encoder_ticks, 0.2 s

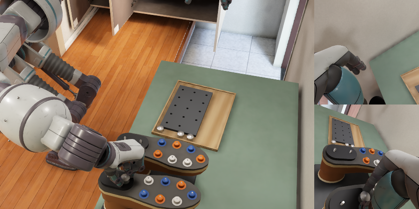R joints -8 106 41 57 137 -83 -75, 677 -755 196, -1 0 -100, 62 79 -1, 8, tips 19 34 153, 24 73 155, 9 53 85. L joints 142 27 -76 101 72 -97 70, 760 -24 347, 0 0 -100, -100 0 0, 119, tips 22 14 152, 30 -130 154, 6 -130 154. Torso joints 272. Base. Camera 921 -1332 1052, -19 70 -69, 97 26 0
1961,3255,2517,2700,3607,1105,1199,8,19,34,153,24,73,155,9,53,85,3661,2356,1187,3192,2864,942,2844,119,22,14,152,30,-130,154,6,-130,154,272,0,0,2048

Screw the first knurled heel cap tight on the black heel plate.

2089,3165,2483,2837,3434,1240,1502,0,25,47,150,27,58,150,9,53,81,3662,2354,1186,3191,2863,942,2844,119,22,14,152,30,-130,154,6,-130,154,271,0,0,2048
